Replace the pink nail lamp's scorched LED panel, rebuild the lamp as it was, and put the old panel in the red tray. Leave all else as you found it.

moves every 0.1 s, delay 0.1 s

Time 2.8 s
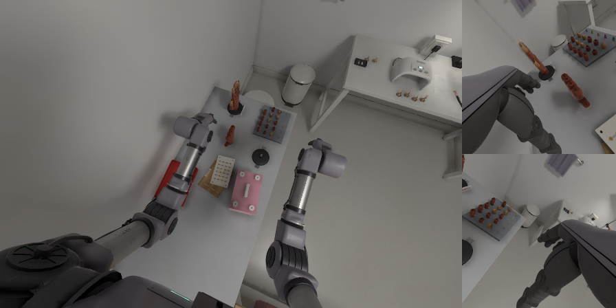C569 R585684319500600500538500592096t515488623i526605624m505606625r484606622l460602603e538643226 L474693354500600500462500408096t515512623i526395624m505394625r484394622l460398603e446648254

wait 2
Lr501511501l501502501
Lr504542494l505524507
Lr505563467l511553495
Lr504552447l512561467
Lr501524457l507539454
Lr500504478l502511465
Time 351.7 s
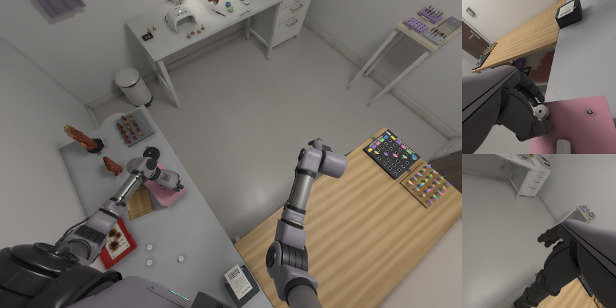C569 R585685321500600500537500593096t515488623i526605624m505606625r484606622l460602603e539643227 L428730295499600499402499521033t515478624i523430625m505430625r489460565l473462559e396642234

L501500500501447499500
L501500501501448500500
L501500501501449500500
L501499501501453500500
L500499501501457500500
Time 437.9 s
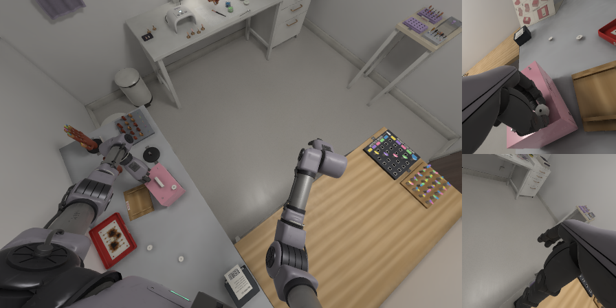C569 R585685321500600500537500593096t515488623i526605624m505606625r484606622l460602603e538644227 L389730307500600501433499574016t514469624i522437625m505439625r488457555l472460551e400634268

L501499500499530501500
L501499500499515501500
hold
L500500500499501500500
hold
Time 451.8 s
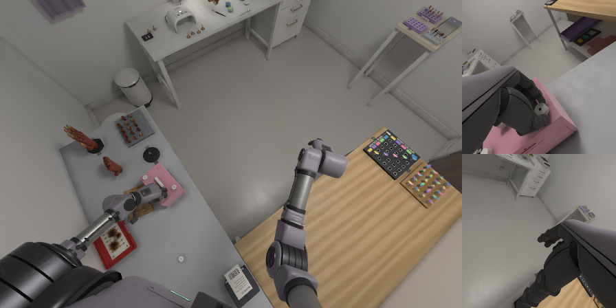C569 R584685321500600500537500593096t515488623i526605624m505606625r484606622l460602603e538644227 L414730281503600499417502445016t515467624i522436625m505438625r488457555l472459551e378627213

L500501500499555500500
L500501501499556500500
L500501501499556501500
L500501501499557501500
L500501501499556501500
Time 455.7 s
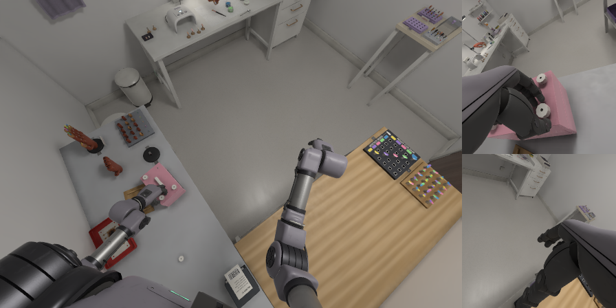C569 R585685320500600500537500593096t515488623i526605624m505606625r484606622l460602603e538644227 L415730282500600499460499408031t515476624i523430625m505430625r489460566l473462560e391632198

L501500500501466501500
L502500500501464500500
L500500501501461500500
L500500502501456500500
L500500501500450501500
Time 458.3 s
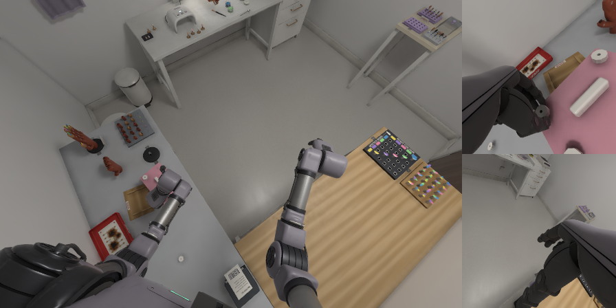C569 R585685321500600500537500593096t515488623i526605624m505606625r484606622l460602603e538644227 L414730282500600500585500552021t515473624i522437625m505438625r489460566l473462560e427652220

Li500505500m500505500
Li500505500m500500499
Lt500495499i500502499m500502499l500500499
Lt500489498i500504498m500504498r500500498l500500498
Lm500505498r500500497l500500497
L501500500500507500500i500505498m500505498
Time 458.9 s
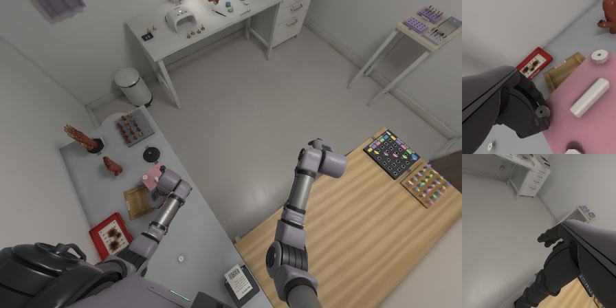C569 R585685321500600500537500593096t515488623i526605624m505606625r484606622l460602603e538644227 L414730282500600500585500552017t515472624i522440625m505440625r489460565l473462558e427652220

L500500500500520500500t501491498i500506498m500506498r500500497l500500498
L500500500500533500500r500500497l500500498
L501500500500543500500t501489497m500507497l500500498
L501500500500550500500t500488497i499507498r500500497l500500498
L501500500501553499500t500486497i499508498m500508497l500499498
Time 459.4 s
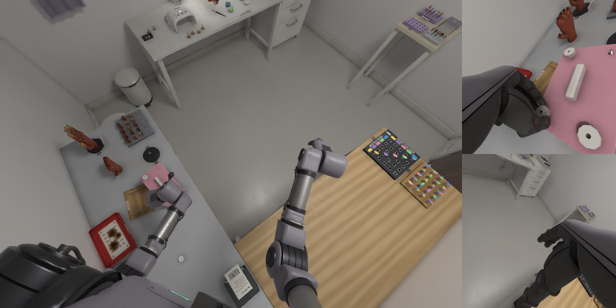C569 R585685321500600500537500593096t515488623i526605624m505606625r484606622l460602603e538644227 L414730282500600499600500501016t516472624i522440625m505441625r489460561l473462555e427650211

L501500500501552499500r500499497l500499498
L501500500501553500500l500499498
L501500499501553500500t500487496r500499498l500499498
L501500499500552499500
L501500499500550499500
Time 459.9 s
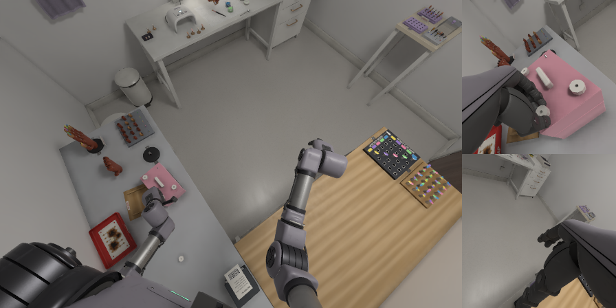C569 R585685321500600500537500593096t515488623i526605624m505606625r484606622l460602603e538644227 L415730282499600499557500418016t516471624i522441626m505441626r488459557l472461552e415642194

L500500498501546499500t499487496m500508496r500499499l500499499
L500500498501542499500
L500500498500537499500
L499500499500534500500
L499500499500532500500
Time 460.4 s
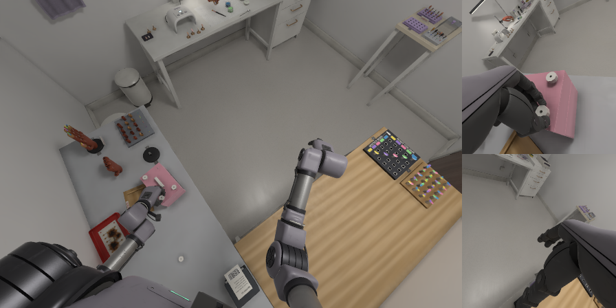C569 R585685321500600500537500593096t515488623i526605624m505606625r484606622l460602603e538644227 L415730282500600500482500402016t515471624i522441626m505441625r488458556l472460551e399635194

L499500499499531500500
L499500499499533500500
L499500498499535500500
L499501498499538500500
L499500499499542500500
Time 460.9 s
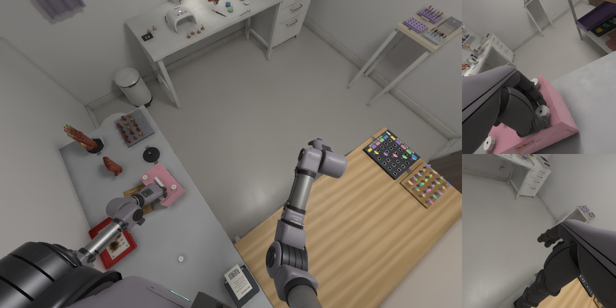C569 R585685321500600500537500593096t515488623i526605624m505606625r484606622l460602603e538644227 L415730282499600501429500430016t515471624i522441626m505441625r488458556l472460551e385630204

L499500499499547499500
L499500499499551499500
L498500499499552500500
L498500499498552500500
L498500500498554500500
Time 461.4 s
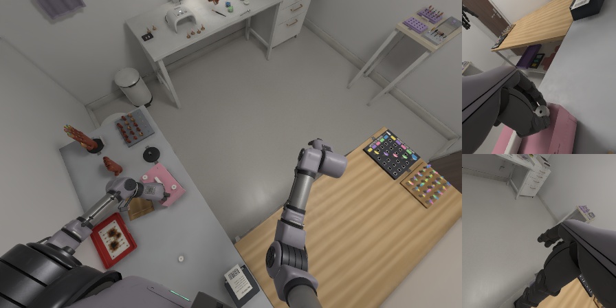C569 R585685321500600500537500593096t515488623i526605624m505606625r484606622l460602603e538644227 L415730281500600502401499512016t515471624i522441625m505441625r488458556l472460551e380630223

L498500500499553500500
L499500500499553501500
L499500501499553501500
L499500501499551501500
L499500501499543501500
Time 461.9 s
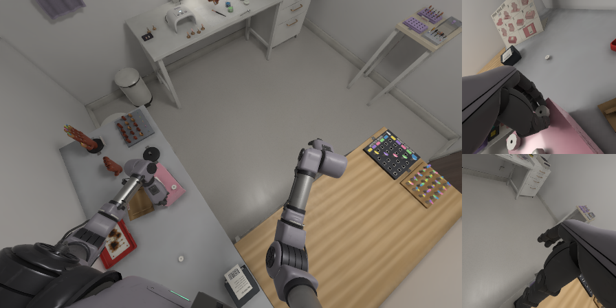C569 R585685321500600500537500593096t515488623i526605624m505606625r484606622l460602603e538644227 L415730281501600501454500589016t515471624i521441625m505441625r488458556l472460551e397643234

L500500501499532501500
L500500501500518501500
hold
hold
Lt500490498i500505498m500507497r500499500
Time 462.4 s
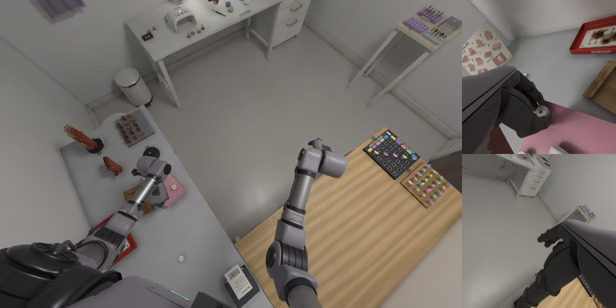C569 R584685321500600500537500593096t515488623i526605624m505606625r484606622l460602603e538643227 L414730281501600500492500600016t515471624i521441625m505441625r488458556l472460551e409648235

Lt500494499i500503499m500504498
Lt500499500i500501500m500501500r500501500
Lt500500499i500499500m500499500r500501500
hold
Lt500501500m500499500
L500500500t500501500i500499500
L500500500500496500500t500504501i500497500m500496500
L500500500500484500500t500506500i501490499m500490499r500501504l500501503
L500500500500470500500m500491499r500501505l501502505
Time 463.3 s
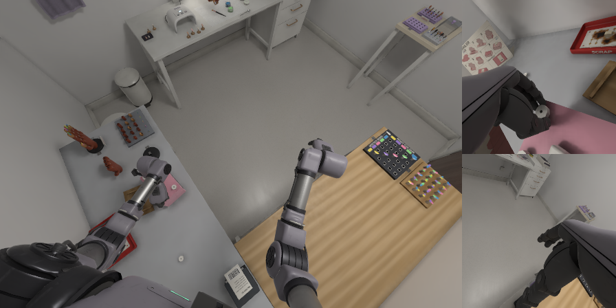C569 R585685321500600500537500593096t515488623i526605624m505606625r484606622l460602603e538644227 L415730281501600500489500599021t515474624i522438626m505438626r488458556l472460551e409648235

L500500499500458500500t500502500i501494500m500495500r500502506l501503506
L500500499499450500500t500499500r500501506l500502505
L500499499499447499500t500498500l500501504
L500499500500447499500t500498500r500500503
L501499500500447499500
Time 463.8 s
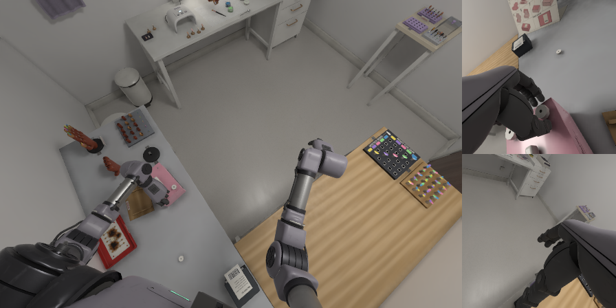C569 R585685321500600500537500593096t515488623i526605624m505606625r484606622l460602603e538644227 L415730281499600500424499565033t515478624i523429625m505430625r489460564l473463558e392640233

L501500500500446499500r500500501
L500500500501447499500
L500500499501448500500
L500500499501450500500
L500500500501452500500
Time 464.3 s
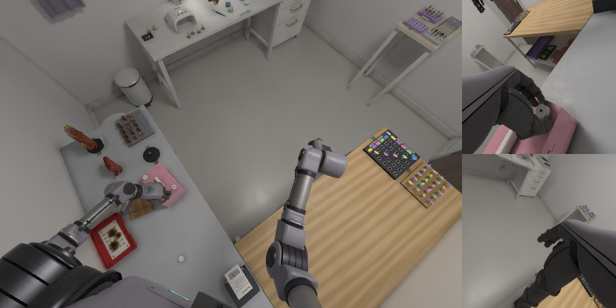C569 R584685321500600500537500593096t515488623i526605624m505606625r484606622l460602603e539644227 L415730282499600499404499473032t515477624i523430625m505430625r489460566l473463559e379629219

L500500500501456500500
L501500500501460499500
L501500500501463500500
L500500500501466501500
L501500499501467501500
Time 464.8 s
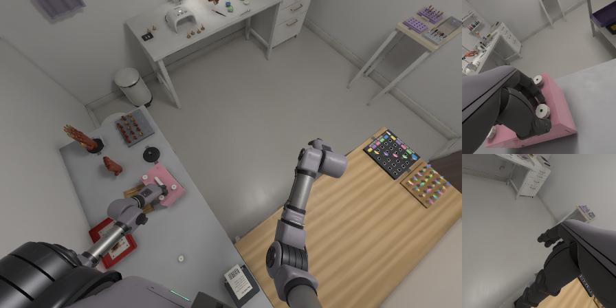C569 R585685321500600500537500593096t515488623i526605624m505606625r484606622l460602603e538643227 L415730282500600499450499413032t515477624i523430625m505430625r489460566l473463559e389631200

L501500499501467500500
L501500500501465500500
L501501501501463501500
L501501501501460500500
L500500501501455500500
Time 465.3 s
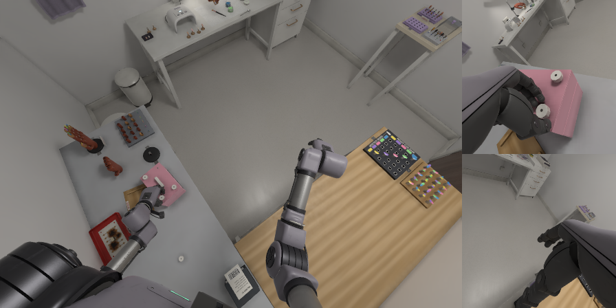C569 R584685321500600500537500593096t515488623i526605624m505606625r484606622l460602603e538644227 L415730282500600499511499401032t515477624i523430625m505430625r489460566l473463559e402636193

L499500500500450500500
L500500500500448500500
L500500500499449501500
L499500500499447501500
L500500500499447500500
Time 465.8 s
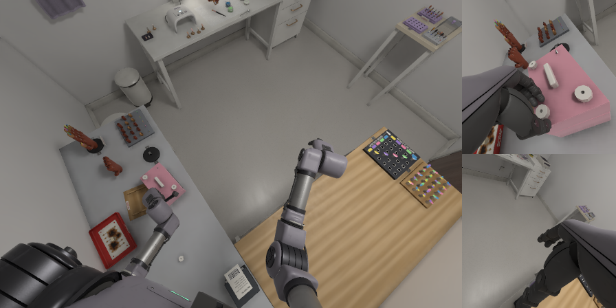C569 R585685320500600500537500593096t515488623i526605624m505606625r484606622l460602603e538644227 L414730282500600500585500447032t515477624i523430625m505430625r489460566l473463559e420645197

L500500500499447500500
L500500499499449500500
L500500500499456500500
L500500500499465500500
L500500500499482500500
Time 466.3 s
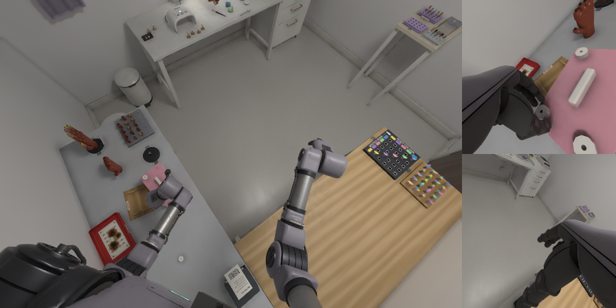C569 R585685321500600500537500593096t515488623i526605624m505606625r484606622l460602603e538644227 L414730282500600501593500537032t515477624i523430625m505430625r489460566l473463559e427651216

L500500499499494499500
L500501499
hold
Lt500499500i500502500m500502500
Lt500496500i500505500m500505500
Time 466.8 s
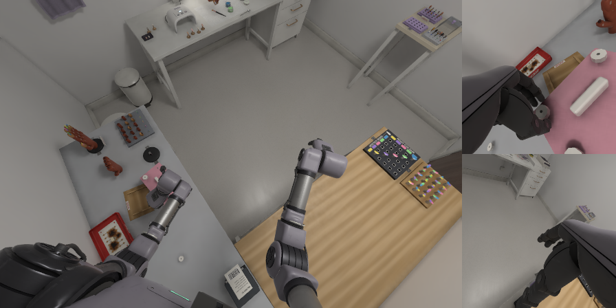C569 R585685321500600500537500593096t515488623i526605624m505606625r484606622l460602603e538644227 L414730282500600500586500552032t515477624i523430625m505430625r489460566l473463559e427652220

Lm500505500
Lt500496500i500505500m500505500
Lt500496500i500505500m500505500
Lt500496500i500505500m500505500
Lt500501500i500505500m500505500
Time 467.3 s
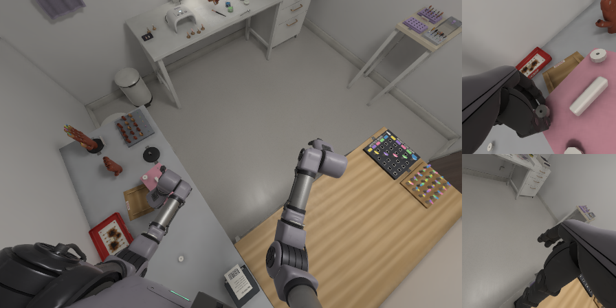C569 R585685321500600500537500593096t515488623i526605624m505606625r484606622l460602603e538644227 L414730282501600500586499551021t515472624i522436625m505436625r489460566l473463559e427652220

Li500501500m500505500
Lt500496499i500502499m500501499
Lt501488497i500504498m500502498r500499498l500499499
Lt501484496i500506498m500504497r500500497l500500497
Lt501489497i500505498m500504498
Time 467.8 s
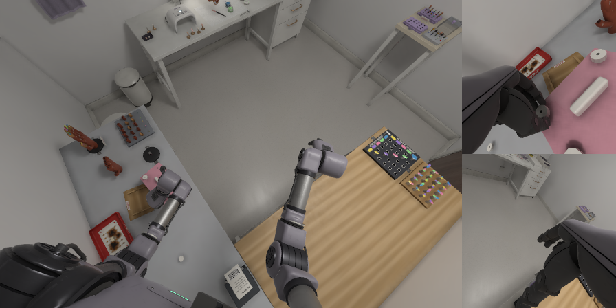C569 R585685321500600500537500593096t515488623i526605624m505606625r484606622l460602603e538644227 L414730282501600500586499551018t515472624i522439625m505440625r489460565l473463559e427652220

L499500500500503500500r500500497l500500498
L499500500500515500500t501490498r500500497l500500498
L499500500500529500500t501489498l500500498
L500500500500542500500r500500497l500500498
L500500500500548501500t502487497i499506499m500505499l500499498
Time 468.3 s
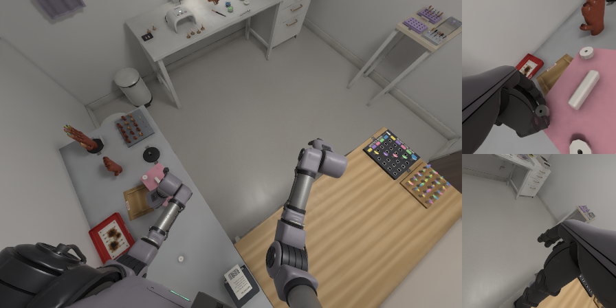C569 R585685321500600500537500593096t515488623i526605624m505606625r484606622l460602603e538644227 L414730282501600500595499531017t515471624i522439625m505440625r489460561l473462555e427651215

L500500500501552501500t502486496i499507498m500505498r500499497l500499498
L500500500501553500500l500499498
L500500500501553499500t501486496r500499498l500499498
L500500500501553499500r500499499
L500500500501553500500
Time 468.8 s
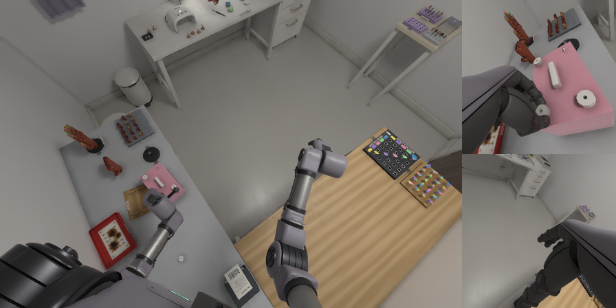C569 R585685321500600500537500593096t515488623i526605624m505606625r484606622l460602603e538644227 L415730282500600499581500442016t516470624i522438625m505441625r488459557l473461552e419645197

L500500500501552500500
L500500500500547499500t500486496i499508498r500499499l500499499
L500500500500543499500
L500500500500539499500
L500500500500534499500
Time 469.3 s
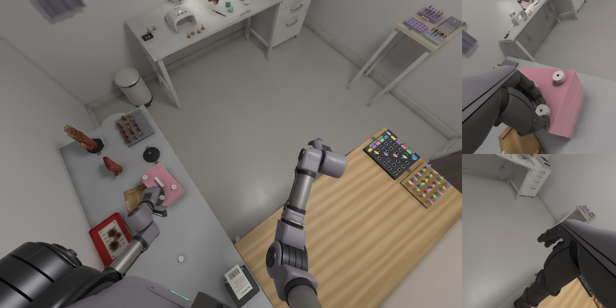C569 R585685321500600500537500593096t515488623i526605624m505606625r484606622l460602603e538644227 L415730282499600499505499400016t516470624i522438625m505440625r488457556l472460551e402636193

L500500500500531499500
L500500500500531500500
L500500500500533500500
L500500499500535500500
L500500499499538500500
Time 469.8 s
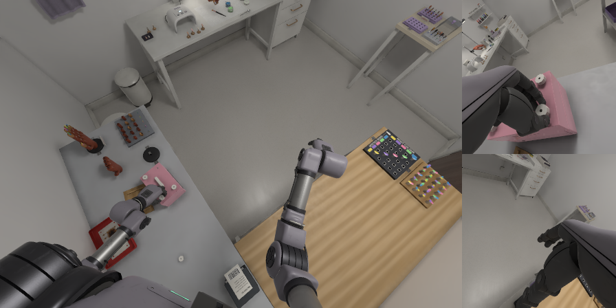C569 R585685321500600500537500593096t515488623i526605624m505606625r484606622l460602603e538644227 L415730282499600500447500415016t515470624i522438626m505440625r488457556l472460551e389631200

L500500499499542499500
L500500499499547499500
L500500499499549499500
L500500499499552499500
L500500499499552500500
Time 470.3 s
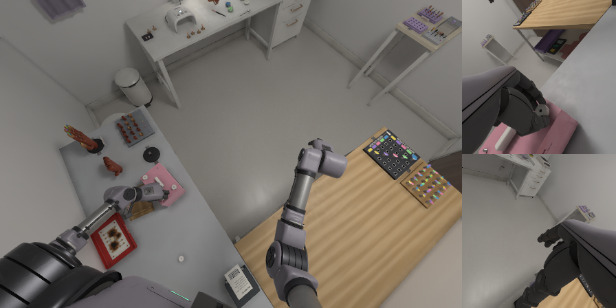C569 R584685321500600500537500593096t515488623i526605624m505606625r484606622l460602603e538644227 L415730282499600501402499479016t515470624i522438626m505440625r488457556l472460551e379629219

L500500499499554500500
L500500499498553500500
L500500499498552501500
L500501499499553501500
L500501499499552501500
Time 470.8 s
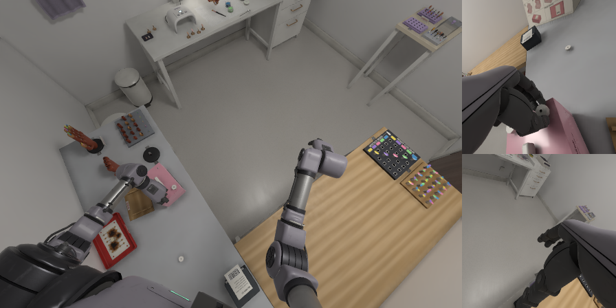C569 R585685321500600500537500593096t515488623i526605624m505606625r484606622l460602603e538644227 L415730282501600501427500569016t515470624i522438626m505440625r488457556l472460551e392640233

L500500499499545501500
L500500499499535501500
L500500499499520502500
hold
L500500499500501501500
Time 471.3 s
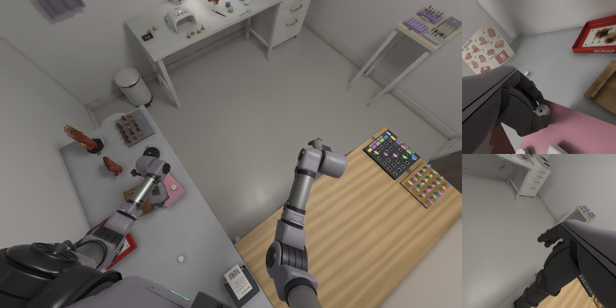C569 R585685321500600500537500593096t515488623i526605624m505606625r484606622l460602603e538644227 L415730282501600500490500599016t515470624i522438626m505440625r488457556l472460551e409648236

hold
Lt501490497i500506498m500504499
Lt500496499i500502499m500501499
Lt500501500i500499500m500499500
hold
Li500499500m500499500
Lt500500499i500499500m500499500
L500500500500498500500t500502500i500497500m500497500
L500501500500486500500t500506500i501492500m500492500r500501503l500501502
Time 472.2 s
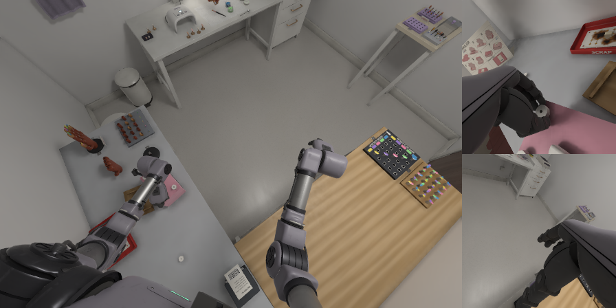C569 R585685321500600500537500593096t515488623i526605624m505606625r484606622l460602603e538644227 L415730281500600500491500600020t515473624i522437625m505439625r488457556l472460551e410648235

L500500500500472500500t500507500i501493500m500492500r500501505l500501504
L500500500500460500500t500504500r500501506l500501505
L500500500500452500500t500499500i500499500r500501506l500501505
L500499500500448499500r500501505l500501504
L501499500501446499500r500501504l500501504
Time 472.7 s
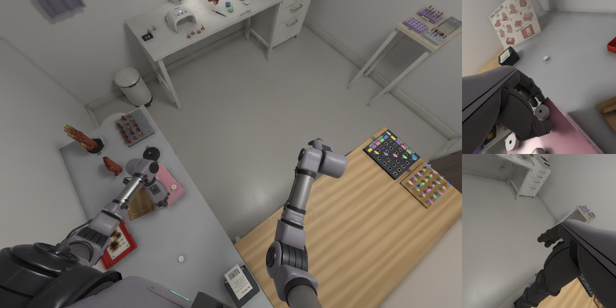C569 R585685321500600500537500593096t515488623i526605624m505606625r484606622l460602603e538644227 L415731281499600500440499580034t515479624i523430625m505430625r489459562l473461556e397643234

L501499500501447499500
L501500500500448499500
L500500501500448499500
L500500501501447499500
L500500500501449500500
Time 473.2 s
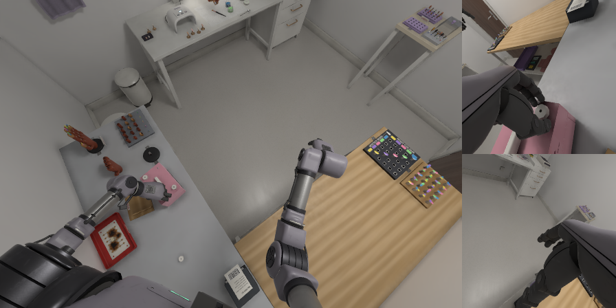C569 R585685321500600500537500593096t515488623i526605624m505606625r484606622l460602603e538644227 L415730282499600499400499495032t515476624i523430625m505430625r489460566l473462560e380631223

L500500500501451500500
L501500500501455500500
L501499500502461500500
L501499501502464500500
L501500501501466500500
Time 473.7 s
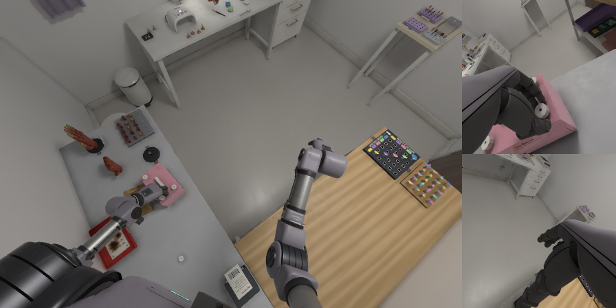C569 R585685321500600500537500593096t515488623i526605624m505606625r484606622l460602603e538644227 L415730282499600499438499422032t515476624i523430625m505430625r489460566l473462560e385630204

L501500500501468500500
L501500501501469501500
L502501500501468501500
L501500501501465500500
L501500501501461500500
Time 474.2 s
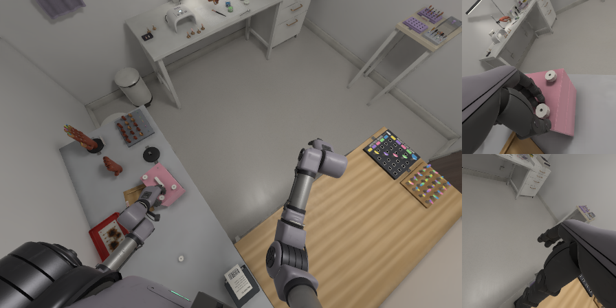C569 R585685321500600500537500593096t515488623i526605624m505606625r484606622l460602603e538643227 L415730282500600499492499400032t515476624i523430625m505430625r489460566l473462560e399635194

L500500501501456500500
L500500501500451500500
L499500501500449500500
L500500500500448501500
L500500500499447501500
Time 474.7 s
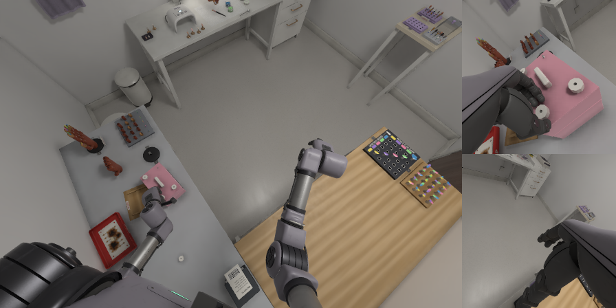C569 R585685321500600500537500593096t515488623i526605624m505606625r484606622l460602603e538644227 L415730282501600500569499428032t515476624i523430625m505430625r489460566l473462560e415642195

L500500500499447500500
L499500500499449500500
L500500499499448500500
L501500500499452500500
L500500500498461500500
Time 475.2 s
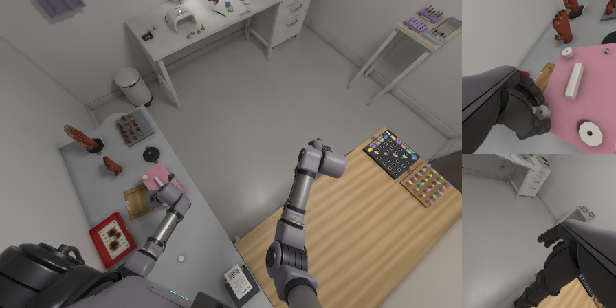C569 R585685321500600500537500593096t515488623i526605624m505606625r484606622l460602603e538644227 L414730282500600501599499516032t515476624i523430625m505430625r489460566l473462560e427650211

L500500499498475500500
hold
L500501499499498499500
hold
L500500501500500500500
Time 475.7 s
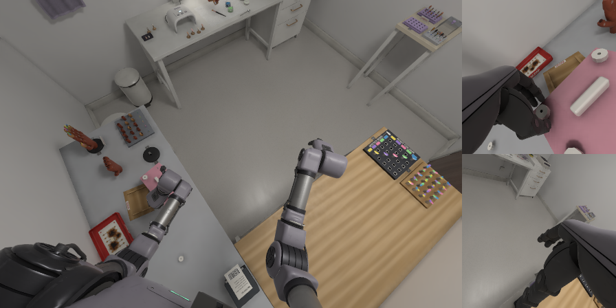C569 R585685320500600500537500593096t515488623i526605624m505606625r484606622l460602603e538644227 L414730282500600500585500552032t515476624i523430625m505430625r489460566l473462560e427652220

hold
Li500501500
Lt500496500i500505500m500504500
Lt500495500
Lt500495500i499506500m500504500
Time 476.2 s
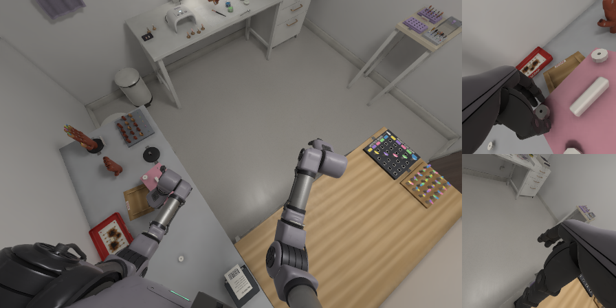C569 R585685321500600500537500593096t515488623i526605624m505606625r484606622l460602603e538644227 L414730282500600500585500553030t515476624i522431625m505431625r489460566l473462560e427652220

Lt500496500i499506500m500504500
Lt500501500i499506500m500504500
Lt500501500i499506500m500504500
Li500501500m500504501
Lm500504500
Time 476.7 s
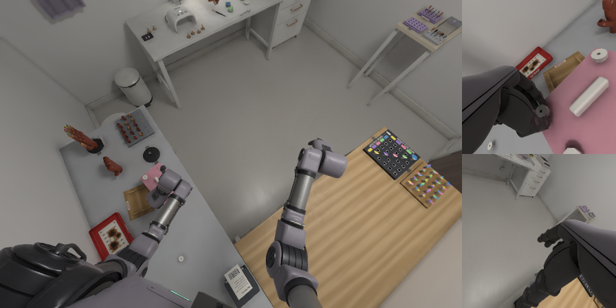C569 R584685321500600500537500593096t515488623i526605624m505606625r484606622l460602603e538644227 L414730282500600500585500552020t515473625i522439626m505437625r489460566l473462560e427652220

Lm500505500
Lt500495499i500505499m500502499
Lt501489498i499508498m500504498r500500498l500500498
Lt501484496i499510497m500506496r500500497
L500500500500510500500t501488497i499508498m500506497l500500497
L500500501500524500500t501490498i499507498m500505498r500500497
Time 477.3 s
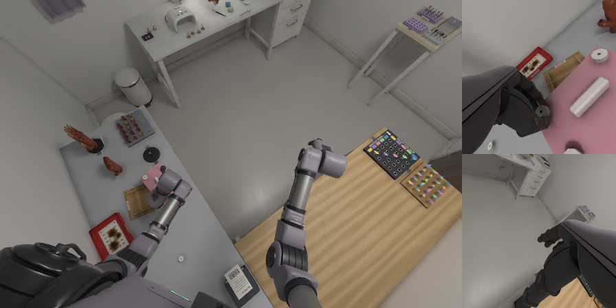C569 R585685321500600500537500593096t515488623i526605624m505606625r484606622l460602603e538644227 L414730282500600500585500552016t515471624i522440626m505440625r489460564l473462558e427652220

L500500501500536500500r500500497l500500498
L501500501501546500500t501490497l500500498
L501500500501551500500t501488497r500500497l500500498
L501500500500551500500t501486496i499508497m500506497l500500498
L501500500500551500500i499509497m500507497r500499497l500499498
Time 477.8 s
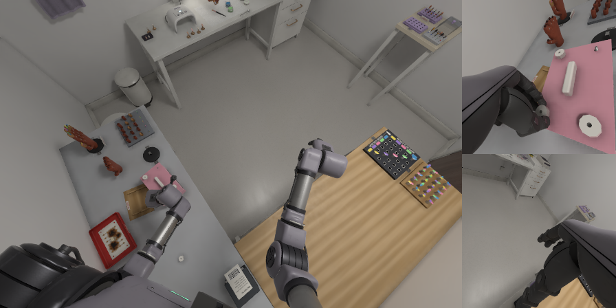C569 R585685321500600500537500593096t515488623i526605624m505606625r484606622l460602603e538644227 L414730282500600499599500485016t515471624i522440626m505440625r489460560l473462555e426649205

L500500500501552499500l500499498
L500500500501552499500r500499498l500499498
L500500499501553499500t501486496r500499499l500499498
L500500499500548499500
L500500499500544499500
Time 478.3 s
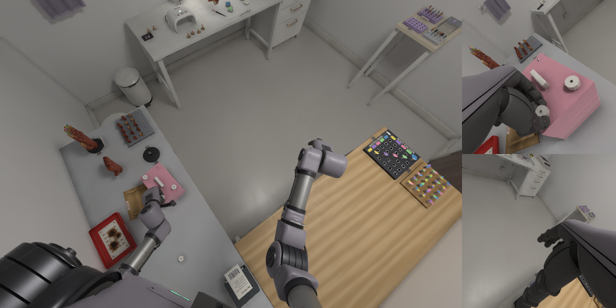C569 R585685321500600500537500593096t515488623i526605624m505606625r484606622l460602603e538644227 L415730282499600499544500410016t515471624i521441626m505440625r488458557l472461552e410640193

L500500499500540499500
L499500499500536499500
L499500499500533499500
L499500499500531500500
L499500499500532500500
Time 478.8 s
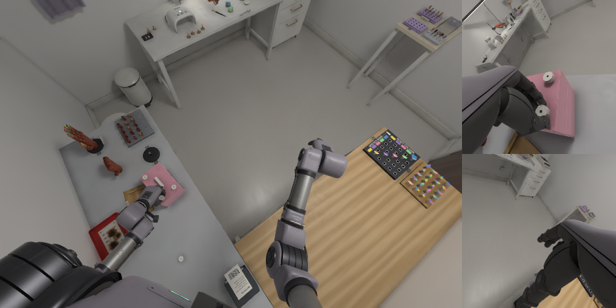C569 R585685321500600500537500593096t515488623i526605624m505606625r484606622l460602603e538644227 L415730282500600500474500403016t515471624i522441626m505440625r488458556l472460551e396634195

L499500499499534500500
L499500499499535500500
L499500499499538500500
L499500499499545500500
L499500499498548500500
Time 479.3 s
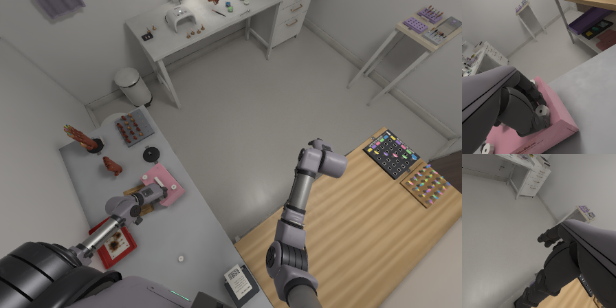C569 R585685321500600500537500593096t515488623i526605624m505606625r484606622l460602603e538644227 L415731282499600501422500438016t516471624i522440626m505440625r488458556l472460551e381629209

L499499500498551500500
L499500500499552499500
L499500500499553499500t499487496m500506498r500499499l500499500
L499500500499553500500
L499500500499553501500
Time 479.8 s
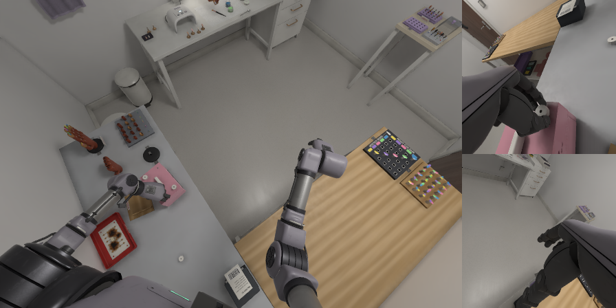C569 R584685321500600500537500593096t515488623i526605624m505606625r484606622l460602603e538644227 L415731281500600502403500525016t516471624i522440626m505440625r488458556l472460551e383633227

L499500500499554501500
L499500501499553501500
L500500501499549502500
L500499501499542502500
L500499501499528502500
